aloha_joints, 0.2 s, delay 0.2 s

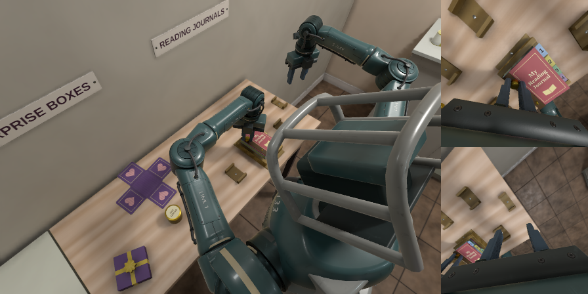R joints 117 64 -107 82 -80 99 -149, 478 -430 178, 0 -2 -100, -24 -97 2, 51. L joints 96 -11 -96 68 -82 85 -150, 427 -141 74, 0 -1 -100, -76 -65 1, 17. Torso joints 298. Base. Camera 33 274 822, 46 -34 -82, -60 -80 -1
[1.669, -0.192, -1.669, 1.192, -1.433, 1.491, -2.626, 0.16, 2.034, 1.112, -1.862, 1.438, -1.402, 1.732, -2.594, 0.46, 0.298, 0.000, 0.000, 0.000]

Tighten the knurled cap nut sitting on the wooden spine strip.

[1.669, -0.190, -1.669, 1.194, -1.433, 1.488, -2.584, 0.08, 2.034, 1.111, -1.862, 1.438, -1.403, 1.732, -2.594, 0.46, 0.298, 0.000, 0.000, 0.000]
